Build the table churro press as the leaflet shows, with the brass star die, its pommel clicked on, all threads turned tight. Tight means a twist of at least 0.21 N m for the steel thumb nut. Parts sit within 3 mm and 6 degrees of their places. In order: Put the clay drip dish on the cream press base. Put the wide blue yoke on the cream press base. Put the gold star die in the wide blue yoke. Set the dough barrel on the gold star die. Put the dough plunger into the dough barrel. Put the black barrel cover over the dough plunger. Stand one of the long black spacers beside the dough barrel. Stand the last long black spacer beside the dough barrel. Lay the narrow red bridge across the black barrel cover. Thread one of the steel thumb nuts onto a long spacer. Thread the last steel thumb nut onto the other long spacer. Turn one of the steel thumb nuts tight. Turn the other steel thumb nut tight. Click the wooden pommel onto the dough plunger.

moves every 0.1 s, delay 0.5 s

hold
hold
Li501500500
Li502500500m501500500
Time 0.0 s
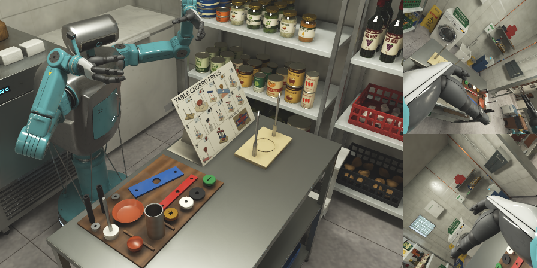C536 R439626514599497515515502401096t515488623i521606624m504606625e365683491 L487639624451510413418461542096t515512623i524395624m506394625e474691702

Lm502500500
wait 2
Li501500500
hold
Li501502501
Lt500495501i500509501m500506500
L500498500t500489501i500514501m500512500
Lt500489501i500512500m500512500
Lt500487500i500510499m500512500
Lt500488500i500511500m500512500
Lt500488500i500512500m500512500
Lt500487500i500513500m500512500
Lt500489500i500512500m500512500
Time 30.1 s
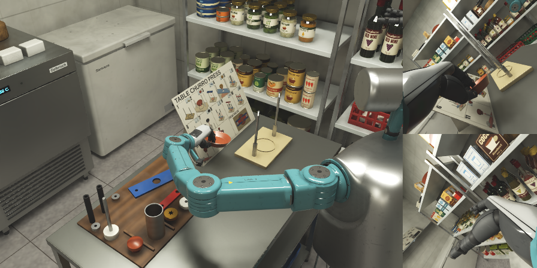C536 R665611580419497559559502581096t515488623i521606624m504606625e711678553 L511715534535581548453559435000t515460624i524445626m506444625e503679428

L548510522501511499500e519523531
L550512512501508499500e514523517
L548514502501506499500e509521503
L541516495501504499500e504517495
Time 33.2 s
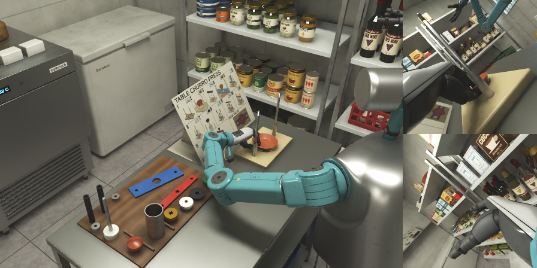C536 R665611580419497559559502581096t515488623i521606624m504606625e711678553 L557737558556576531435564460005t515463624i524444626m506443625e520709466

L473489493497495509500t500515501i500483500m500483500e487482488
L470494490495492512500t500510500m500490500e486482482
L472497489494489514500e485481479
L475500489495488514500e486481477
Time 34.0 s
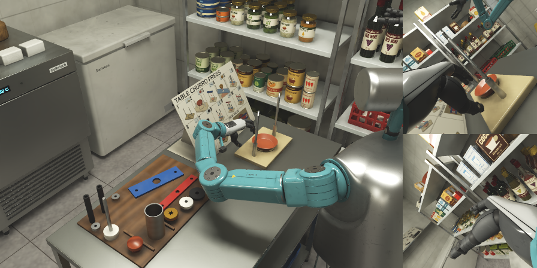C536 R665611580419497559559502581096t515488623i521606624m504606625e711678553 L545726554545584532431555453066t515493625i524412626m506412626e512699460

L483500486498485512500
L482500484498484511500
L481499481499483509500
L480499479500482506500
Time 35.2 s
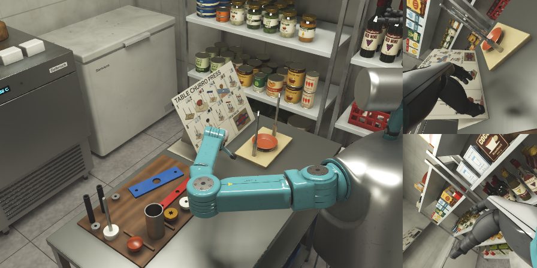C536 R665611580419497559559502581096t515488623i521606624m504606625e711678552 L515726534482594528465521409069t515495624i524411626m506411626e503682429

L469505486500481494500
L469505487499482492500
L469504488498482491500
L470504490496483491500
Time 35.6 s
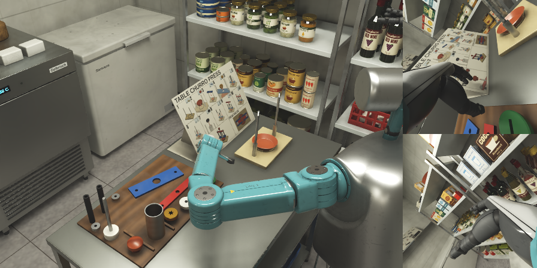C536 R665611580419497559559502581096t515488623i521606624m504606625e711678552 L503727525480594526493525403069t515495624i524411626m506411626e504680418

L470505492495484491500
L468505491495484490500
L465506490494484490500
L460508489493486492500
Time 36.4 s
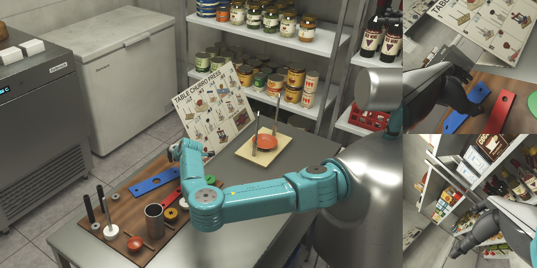C536 R665611580419497559559502581096t515488623i521606624m504606625e711678552 L477731515492599511547513413069t515495624i524411626m506411626e504680417

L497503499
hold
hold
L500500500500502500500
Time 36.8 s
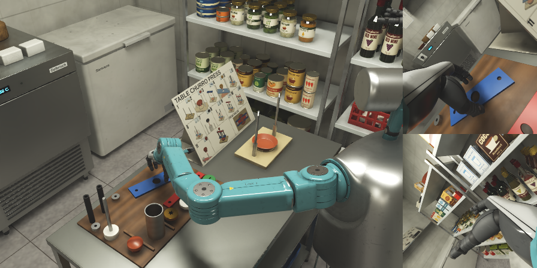C536 R665611580419497559559502581096t515488623i521606624m504606625e711678553 L461735511501600502562501421069t515495624i524411626m506411626e503681424

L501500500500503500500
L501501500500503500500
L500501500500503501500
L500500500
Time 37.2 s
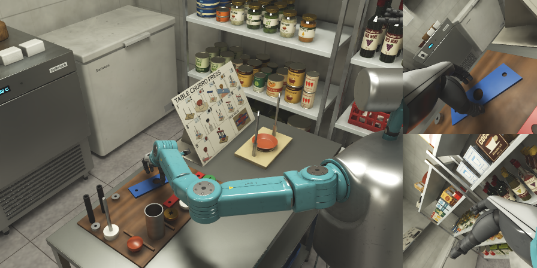C536 R665611580419497559559502581096t515488623i521606624m504606625e711678553 L459737510500600501562501422069t515495624i524411626m506411626e503681425

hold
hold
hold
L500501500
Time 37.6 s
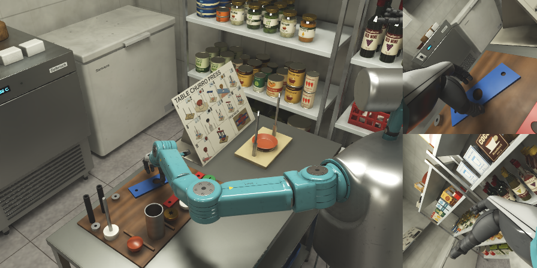C536 R665611580419497559559502581096t515488623i521606624m504606625e711678553 L459737510500600501560501420069t515495624i524411626m506411626e503681425

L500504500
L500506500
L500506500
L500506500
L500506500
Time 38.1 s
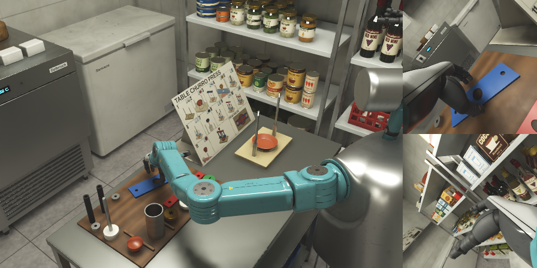C536 R665611580419497559559502581096t515488623i521606624m504606625e711678553 L459737510499600501559501419069t515495624i524411626m506411626e503681424

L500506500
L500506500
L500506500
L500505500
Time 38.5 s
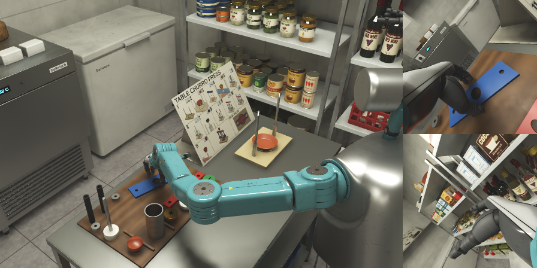C536 R665611580419497559559502581096t515488623i521606624m504606625e711678553 L459739510499600501559501419069t515495624i524411626m506411626e503682425

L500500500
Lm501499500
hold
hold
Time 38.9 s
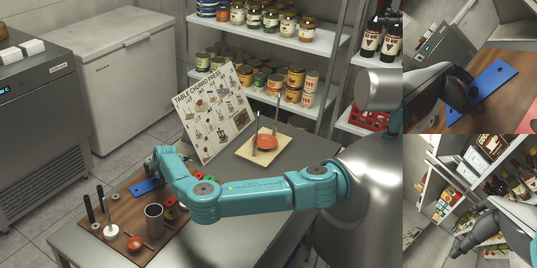C536 R665611580419497559559502581096t515488623i521606624m504606625e711678553 L459742510499600501559501419069t515495624i524411626m506411626e503683425

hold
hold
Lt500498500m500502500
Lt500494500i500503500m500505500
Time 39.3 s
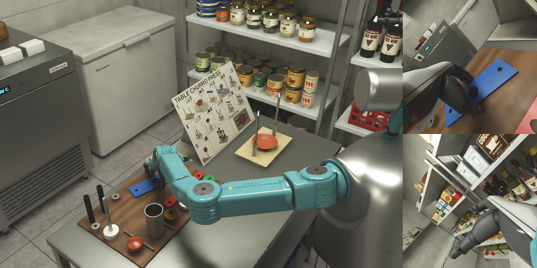C536 R665611580419497559559502581096t515488623i521606624m504606625e711678553 L459742510499600501559501419070t515495624i524411626m507411625e503683425

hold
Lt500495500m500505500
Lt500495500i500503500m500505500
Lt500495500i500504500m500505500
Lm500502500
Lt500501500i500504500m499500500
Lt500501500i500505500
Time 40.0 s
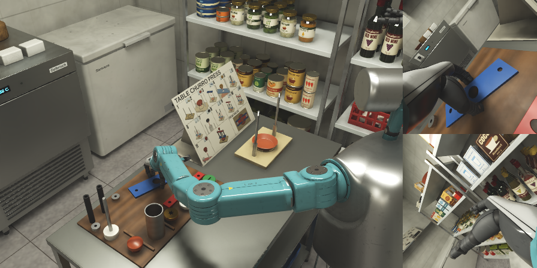C536 R665611580419497559559502581096t515488623i521606624m504606625e711678553 L459742510499600501559501419062t515491624i524413626m507415625e503683425

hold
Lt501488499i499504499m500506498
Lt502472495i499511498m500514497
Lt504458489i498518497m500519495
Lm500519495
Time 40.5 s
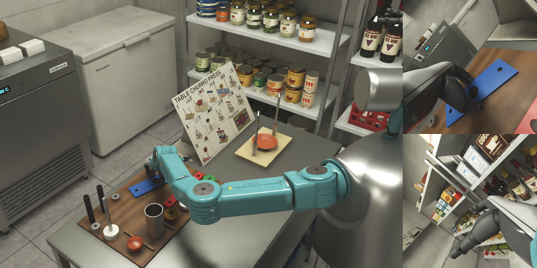C536 R665611580419497559559502581096t515488623i521606624m504606625e711678553 L459742510499600501559501419057t515489624i524418626m506417626e503683425

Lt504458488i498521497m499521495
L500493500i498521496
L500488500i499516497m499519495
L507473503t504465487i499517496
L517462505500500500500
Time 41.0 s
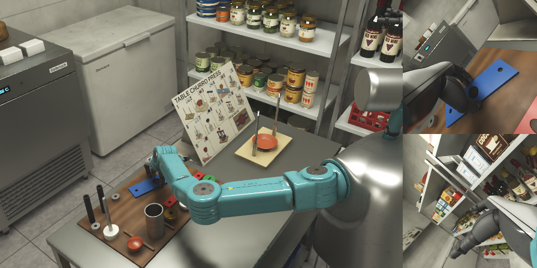C536 R665611580419497559559502581096t515488623i521606624m504606625e711678553 L459742510499600501559501419052t515486624i524420625m506420625e503683425

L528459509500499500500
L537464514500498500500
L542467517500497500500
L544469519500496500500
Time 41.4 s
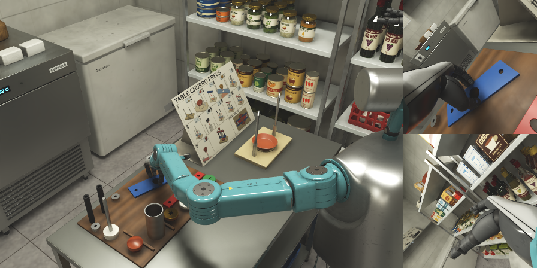C536 R665611580419497559559502581096t515488623i521606624m504606625e711678553 L459739510499600500559501419040t514478624i523426625m506422625e503682424

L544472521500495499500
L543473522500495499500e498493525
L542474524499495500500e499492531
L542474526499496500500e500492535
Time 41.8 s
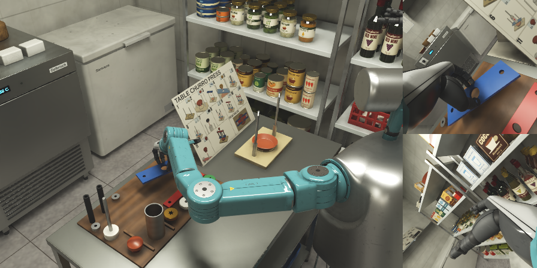C536 R665611580419497559559502581096t515488623i521606624m504606625e711678553 L470724513499600501560501420039t513479624i524426625m506423625e503679423

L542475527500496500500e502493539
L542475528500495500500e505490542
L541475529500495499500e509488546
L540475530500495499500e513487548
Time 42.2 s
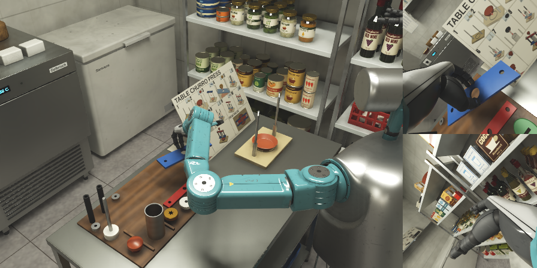C536 R665611580419497559559502581096t515488623i521606624m504606625e711678553 L488711521499600501565501424039t513479624i524426625m506423625e503677430

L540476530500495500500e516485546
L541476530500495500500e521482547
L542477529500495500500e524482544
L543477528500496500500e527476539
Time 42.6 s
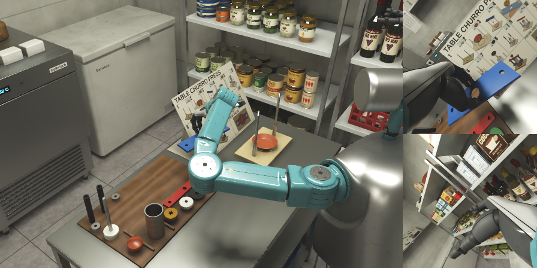C536 R665611580419497559559502581096t515488623i521606624m504606625e711678553 L506701532499600500570501429040t513479624i524426625m506423625e504673446

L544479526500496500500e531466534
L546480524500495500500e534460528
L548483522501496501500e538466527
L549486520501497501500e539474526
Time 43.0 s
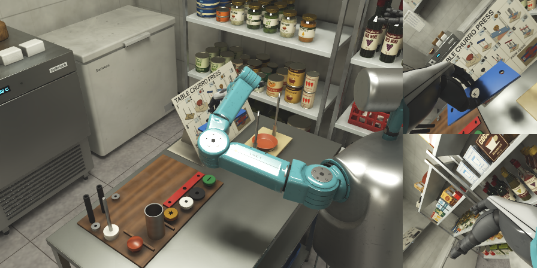C536 R665611580419497559559502581096t515488623i521606624m504606625e711678553 L524691544500600500576500435040t513479624i524426625m506423625e511667466

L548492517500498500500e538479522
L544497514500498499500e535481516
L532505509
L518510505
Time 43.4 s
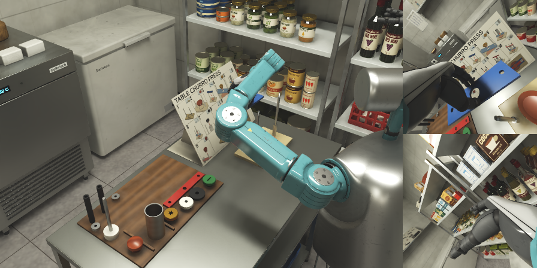C536 R665611580419497559559502581096t515488623i521606624m504606625e711678553 L543682555500600500580500440040t513479624i524426625m506422626e525654481

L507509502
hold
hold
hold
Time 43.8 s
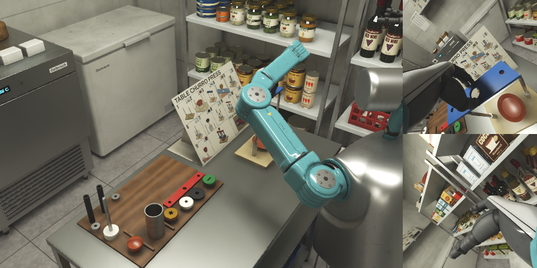C536 R665611580419497559559502581096t515488623i521606624m504606625e711678553 L563679562499600500582500443040t513479624i524426625m506422626e541644490

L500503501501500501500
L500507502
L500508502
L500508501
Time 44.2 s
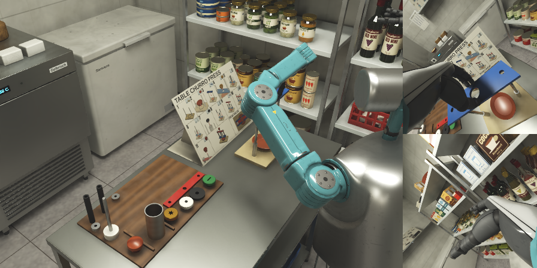C536 R665611580419497559559502581096t515488623i521606624m504606625e711678553 L568682563500600500583500444040t513479624i524426625m507422626e544645492

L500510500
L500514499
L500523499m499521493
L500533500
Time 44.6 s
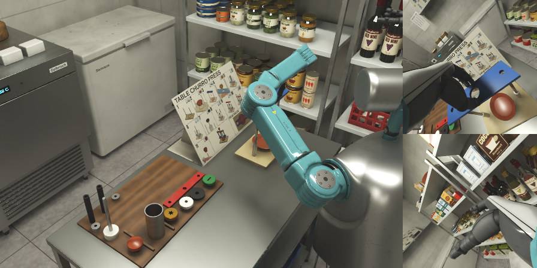C536 R665611580419497559559502581096t515488623i521606624m504606625e711678553 L568683563499600501583501444040t513479624i524426625m507422626e544646492

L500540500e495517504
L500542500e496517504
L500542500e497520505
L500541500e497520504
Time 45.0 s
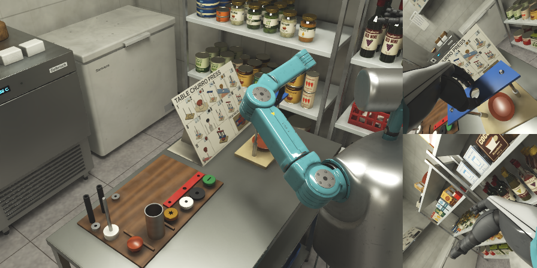C536 R665611580419497559559502581096t515488623i521606624m504606625e711678553 L568688564499600501583502444040t513479624i524426625m507422626e543648493

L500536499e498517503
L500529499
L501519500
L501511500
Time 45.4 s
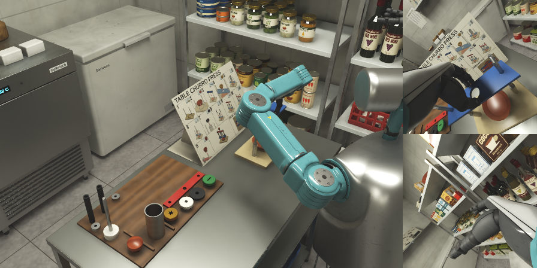C536 R665611580419497559559502581096t515488623i521606624m504606625e711678553 L568704564499600501583502444040t513479624i524426625m507422626e541655494

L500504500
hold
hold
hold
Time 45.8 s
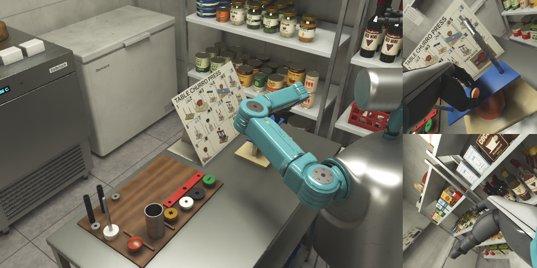C536 R665611580419497559559502581096t515488623i521606624m504606625e711678553 L568720564499600501583502444040t513479624i524426625m507422626e540663496

L500501500t505468489i498514496m499518494
Lt503486497i499504499m499507497
Lt502507500i500491500m500495499
Lt502515500i500487500m500490500
Lt502518500i500485500m500489500
Lt501517500i500491500m500493501
L500499500500500501500t500506500i500498500m500498500
Lt499500500
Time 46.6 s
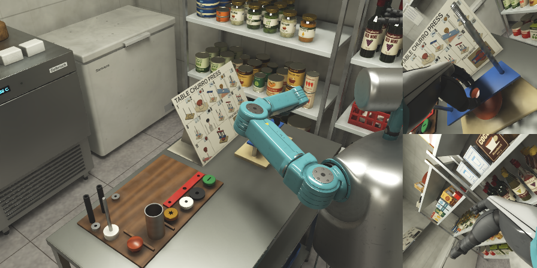C536 R665611580419497559559502581096t515488623i521606624m504606625e711678552 L568723564499600501583502444041t513479624i524425625m507422625e540665496

L500494500t500497500
L500486499
L497474494502500500500
L493463487504501501500
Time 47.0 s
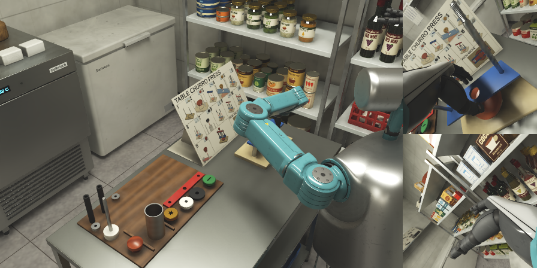C536 R665611580419497559559502581096t515488623i521606624m504606625e711678553 L568723564499600501583501444069t515495624i524411625m507412625e540665496

L486459477508502502500e476476475
L479461469512504503500e468477465
L473467465514505504500e461483455
L467473464514506505500
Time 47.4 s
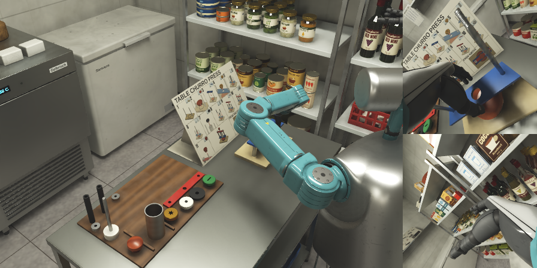C536 R665611580419497559559502581096t515488623i521606624m504606625e711678553 L568720564498600501583502444068t515495624i524412625m507412625e540663496

L461478467511507506500
L455483473507508507500
L451490479502508507500e472507444
L448495485499508507500e479510449
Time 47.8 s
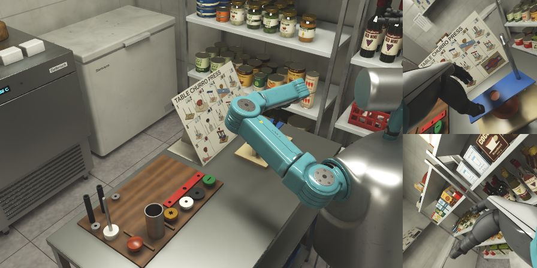C536 R665611580419497559559502581096t515488623i521606624m504606625e711678553 L562704555496599513581511442068t515495624i524412625m507412625e530655486

L447500489498508507500e484514454
L446504490497508507500e488515457
L446508489497508507500
L448511486497508507500
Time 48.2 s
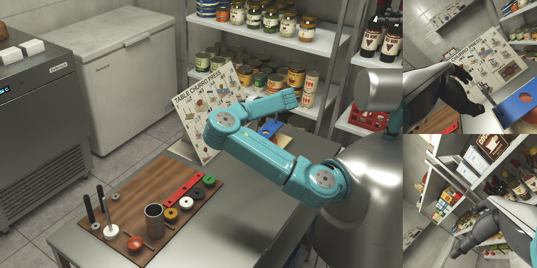C536 R665611580419497559559502581096t515488623i521606624m504606625e711678553 L546694543490595530573528437068t515495624i524412625m507412625e513654464

L451514480496507506500
L455516473496507506500
L460517467495508506500
L466518461495508505500
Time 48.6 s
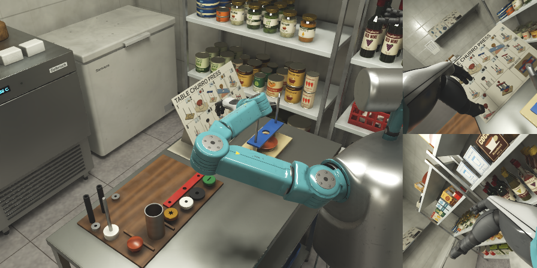C536 R665611580419497559559502581096t515488623i521606624m504606625e711678553 L523694538484594530561533428068t515495624i524412625m507412625e506659444

L471519458495508504500
L476519455494508504500
L479519453494508504500
L482519451493508504500
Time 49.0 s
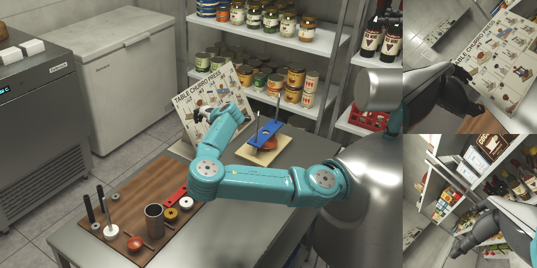C536 R665611580419497559559502581096t515488623i521606624m504606625e711678553 L502699530479594527550534420068t515495624i524412625m507412625e503667427

L484519451491507503500e520518466
L487519451489507502500
L489520451488506500500
L490520451487505499500
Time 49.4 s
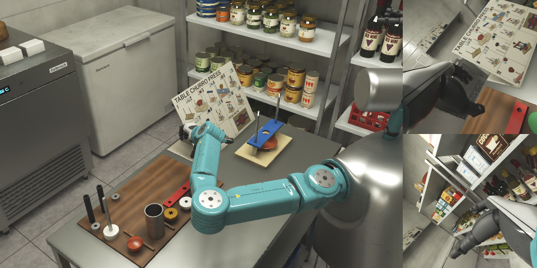C536 R665611580419497559559502581096t515488623i521606624m504606625e711678553 L488707513475594523537531412068t515495624i524412625m507412625e506675408

L491521453488503499500
L493523456490502499500e517507482
L495523466493501499500e514507486
L497520479496500499500e509505492
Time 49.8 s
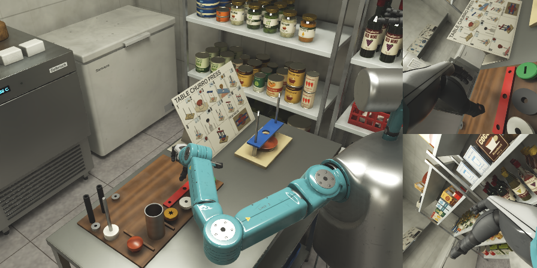C536 R665611580419497559559502581096t515488623i521606624m504606625e711678553 L481715492472595515526522406068t515495624i524412625m507412625e514683392

L499514490
L500506497499500500500
L500502499
hold
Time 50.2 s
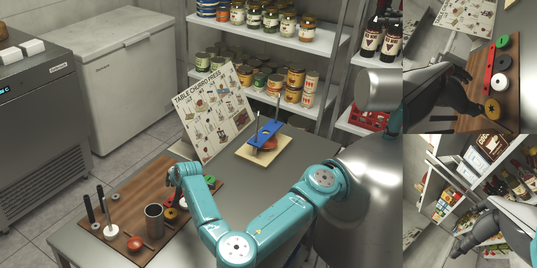C536 R665611580419497559559502581096t515488623i521606624m504606625e711678553 L477723474473596502521507403068t515495624i524412625m507412625e521685383

hold
L500507500t500497500i500501500m500501500
L500514500500499500500t500490500i500504500m500504500
L500516500t500496500i500502500m500502500
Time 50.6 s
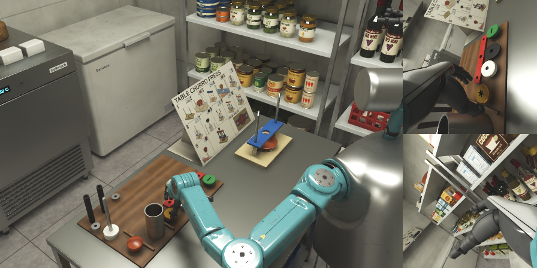C536 R665611580419497559559502581096t515488623i521606624m504606625e711678553 L476730466474597497520502402068t515495624i524412625m507412625e524687380

L501513500t500490500i500505500m500506499
L500510500t500504500i500499500m500499500
L500507500i500499500m500499500
L500504500
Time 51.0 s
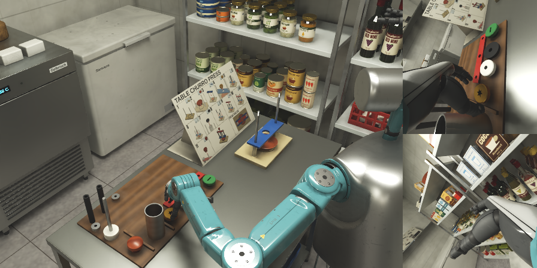C536 R665611580419497559559502581096t515488623i521606624m504606625e711678553 L476732466474597496521502402066t515494624i524412625m507412625e524687380

hold
L500500500
hold
Lt500496500i500503500m500503500
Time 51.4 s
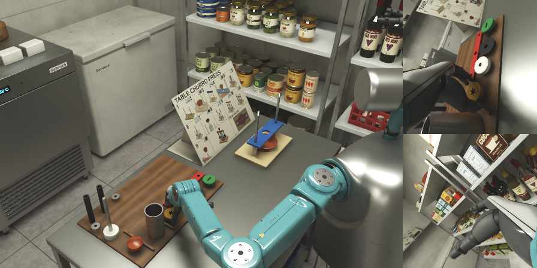C536 R665611580419497559559502581096t515488623i521606624m504606625e711678553 L476737466474597496521502402057t515488624i524415625m506416625e524686380

Lt500494500i500505500m500505500
hold
Lt500495500i500505500m500505500
Lt500496500i500505500m500505500
Lt500496500i500505500m500505500
Lt500496500i500505500m500505500
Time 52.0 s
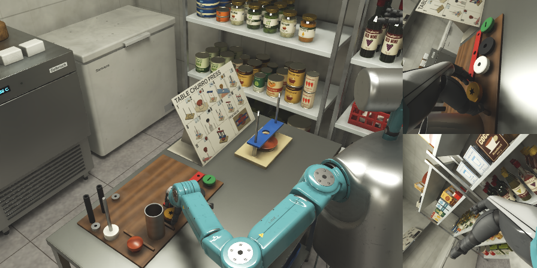C536 R665611580419497559559502581096t515488623i521606624m504606625e711678553 L476738466474597496521502402061t515491624i524415625m507415625e524686380

Lt500501500i500505500m500505500
Li500502500m500499500
Lt500493499i500503499m500503499
Lt501482497i499505499m500506498
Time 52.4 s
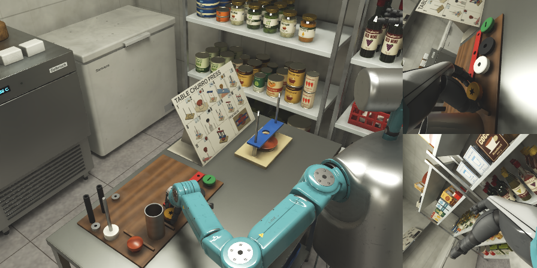C536 R665611580419497559559502581096t515488623i521606624m504606625e711678553 L476738466474597496521502402048t515485624i524422625m506422625e524686380

Lt501477495i499509498m500510497
L500498500t501479496
L500490501t501479496i499511498m499511497
L501480504e498500502
L506472516500501501500e492499508
L510467529e484495516
L514469539500503500500
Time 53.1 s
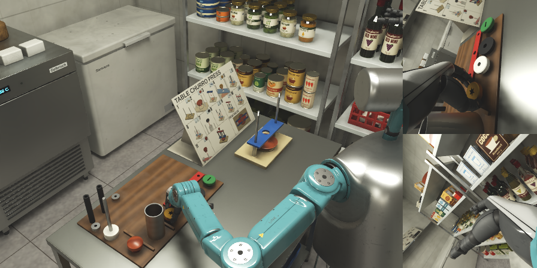C536 R665611580419497559559502581096t515488623i521606624m504606625e711678553 L476738466474597496521502402043t515482624i524425625m507424625e524686380

L518473545500504500500
L521477548500505500500
L522480548500506500500
L524482547500507500500
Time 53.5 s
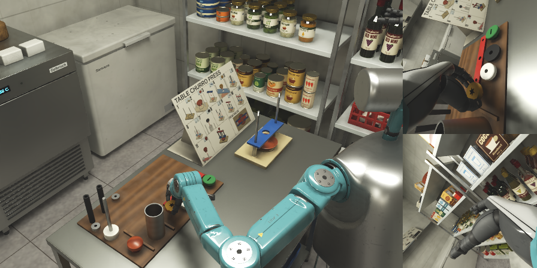C536 R665611580419497559559502581096t515488623i521606624m504606625e711678553 L477729470474596496521502402042t515482624i524425625m506425625e523686381

L526482546500507500500
L529482545500508500500
L530482544501508500500
L531482544501508500500e490482541
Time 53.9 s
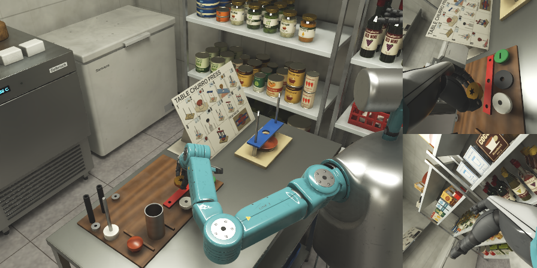C536 R665611580419497559559502581096t515488623i521606624m504606625e711678553 L485719489474596498515502401042t515482624i524425625m506425625e513681393

L531483543500508500500e492479543
L531482543500508500500e497479544
L531482543501507500500e500482544
L531481544501507500500e503483545
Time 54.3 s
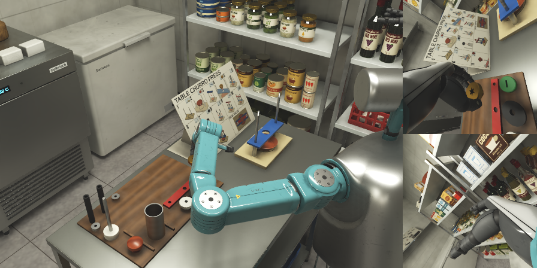C536 R665611580419497559559502581096t515488623i521606624m504606625e711678553 L497711508474596500504501400042t515482624i524425625m506425625e506674410

L531482543500508500500e506484545
L530482543500508500500e509485545
L531482543501508500500e513485545
L533484542501508500500e516486544
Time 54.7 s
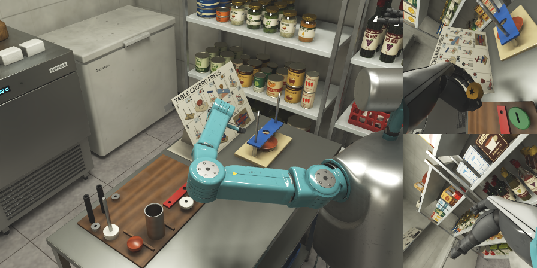C536 R665611580419497559559502581096t515488623i521606624m504606625e711678553 L511704526474596503492501400042t515482624i524425625m506425625e503666429

L535485541501508500500e518488541
L539489537501508500500e520491541
L544493532501507500500e521493537
L548502522501507500500e519496530
